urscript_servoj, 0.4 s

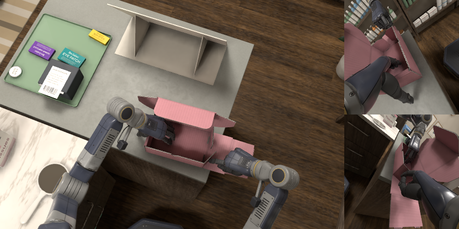R joints 38 23 -19 91 57 -103 -71, 449 -212 918, 7 16 -98, 35 92 18, 0, tips 32 78 94, 30 108 122, 5 40 64, -10 38 58, -22 38 54. L joints 16 43 -38 72 57 -91 -65, 509 63 905, 3 6 -100, 2 100 6, 96, tips 15 12 123, 21 -106 124, 3 -106 125, -12 -106 122, -28 -105 102. Torso joints 629. Base. Camera 190 -58 2096, 33 6 -94, 19 -98 0
servoj([0.6718, 0.4018, -0.3379, 1.5960, 0.9898, -1.7990, -1.2347]) # right
rq_move(255) # right
set_thumb([0.032, 0.078, 0.094]) # right
set_index([0.030, 0.108, 0.122]) # right
set_middle([0.005, 0.040, 0.064]) # right
set_ring([-0.010, 0.038, 0.058]) # right
set_little([-0.022, 0.038, 0.054]) # right
servoj([0.2857, 0.7474, -0.6714, 1.2502, 0.9943, -1.5960, -1.1415]) # left
rq_move(0) # left
set_thumb([0.015, 0.012, 0.123]) # left
set_index([0.021, -0.106, 0.124]) # left
set_middle([0.003, -0.106, 0.125]) # left
set_ring([-0.012, -0.106, 0.122]) # left
set_little([-0.028, -0.105, 0.102]) # left
set_torso([0.629])
set_base([0.000, 0.000, 0.0000])

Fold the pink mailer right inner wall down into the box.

servoj([0.5449, 0.4347, -0.4019, 1.5439, 1.0172, -1.7608, -1.2475]) # right
set_index([0.029, 0.111, 0.121]) # right
set_middle([0.005, 0.041, 0.064]) # right
set_ring([-0.010, 0.038, 0.059]) # right
set_little([-0.021, 0.037, 0.055]) # right
servoj([0.2641, 0.7541, -0.6974, 1.2191, 0.9520, -1.5889, -1.1181]) # left
set_index([0.021, -0.107, 0.124]) # left
set_middle([-0.001, -0.112, 0.126]) # left
set_ring([-0.012, -0.107, 0.122]) # left
set_torso([0.628])
set_base([0.000, 0.000, 0.0003])
